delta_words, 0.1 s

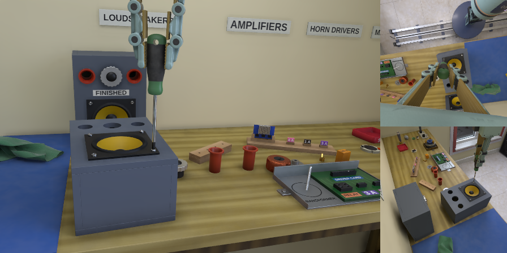R -54 57 564, 0 100 0, -100 0 1, 31. Camera 369, 2 31 95, 100 -5 0

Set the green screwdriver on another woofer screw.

R right 1 down 4 cw 15 close 5
